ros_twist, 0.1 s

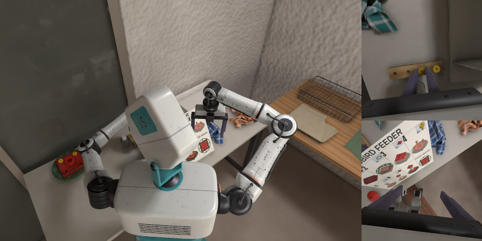R 414 -151 299, 0 0 -100, 0 -100 0, 128. L 558 238 42, 0 0 -100, -73 -68 0, 24. Base. Camera -359 -70 1120, 72 4 -69, 6 -100 0

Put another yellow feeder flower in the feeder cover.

right_twist: {linear: {x: 0.000, y: 0.000, z: 0.000}, angular: {x: 0.00, y: 0.00, z: 0.00}}
right_gripper: {position: 0.128}
left_twist: {linear: {x: 0.002, y: -0.001, z: 0.040}, angular: {x: 0.00, y: 0.00, z: 0.00}}
left_gripper: {position: 0.017}
cmd_vel: {linear: {x: 0.000, y: 0.000}, angular: {z: 0.00}}
